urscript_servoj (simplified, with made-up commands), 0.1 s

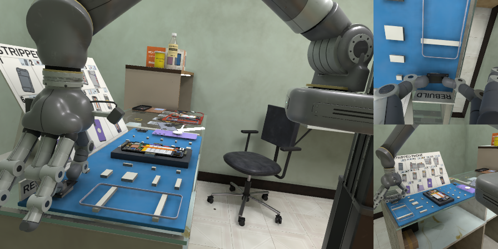R joints -33 55 18 79 -35 57 -65, 525 456 24, 0 0 -100, -29 96 0, 28, tips 0 -27 158, 30 124 158, 0 24 160, -30 124 158. Torso joints 906. Base. Camera 192 749 240, 34 -92 -21, -93 -37 10
servoj([-0.5752, 0.9639, 0.3144, 1.3785, -0.6063, 0.9957, -1.1415])
rq_move(208)
set_thumb([0.000, -0.027, 0.158])
set_index([0.030, 0.124, 0.158])
set_middle([0.000, 0.024, 0.160])
set_ring([-0.030, 0.124, 0.158])
set_torso([0.906])
set_base([0.000, 0.000, 0.0000])

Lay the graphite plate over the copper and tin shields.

servoj([-0.5238, 0.9021, 0.3220, 1.4674, -0.5965, 0.9655, -1.1569])
rq_move(210)
set_thumb([0.000, -0.030, 0.158])
set_index([0.030, 0.125, 0.157])
set_middle([0.000, 0.019, 0.160])
set_ring([-0.030, 0.124, 0.157])
set_base([0.000, 0.000, -0.0003])
